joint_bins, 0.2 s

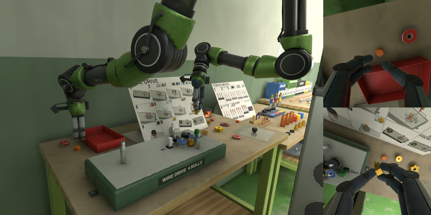R joints 1 -17 119 40 -109 86, 337 -161 158, 0 -1 -100, 25 -97 1, 3, tips 0 -10 145, 12 14 147, -12 7 146. L joints 5 18 63 28 -50 135, 626 228 61, -1 -1 -100, 88 -47 0, 18, tips 0 18 145, 12 -17 147, -12 -17 146. Torso joints 828. Base. Camera -65 609 360, 59 -77 -24, -79 -62 3

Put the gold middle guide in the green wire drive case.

93 132 124 128 131 134 0 128 128 128 128 128 128 128 128 128 127 131 123 123 133 134 37 128 128 128 128 128 128 128 128 128 128 128 128 128
